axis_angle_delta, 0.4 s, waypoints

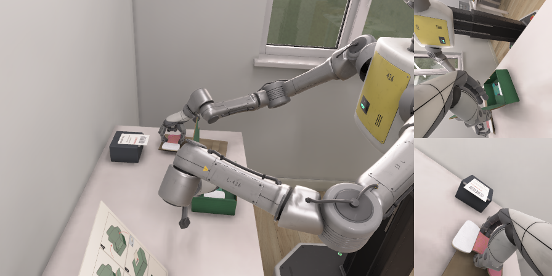R 774 -277 827, 2 0 -100, 99 -12 2, 46, tips 13 19 134, 25 81 135, 7 81 135, -10 43 68. L 667 183 971, 34 -66 -67, 89 46 0, 22, tips 15 -32 134, 25 -70 135, 6 -69 135, -11 -71 132. Base. Camera 658 918 1598, -2 -85 -53, -100 -1 6

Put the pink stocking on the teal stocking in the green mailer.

right position: 0.0 -0.1 2.7; rotation: -0.32 -0.95 0.06 0.1; gripper: 3.1; thumb: 0.1 1.4 -0.2; index: -0.1 -0.8 -0.1; middle: 0.0 -0.8 -0.2; ring: 0.0 0.1 -0.5
left position: 0.0 0.0 0.0; gripper: 2.2; thumb: 0.0 0.0 0.0; index: 0.0 0.0 0.0; middle: 0.0 0.0 0.0
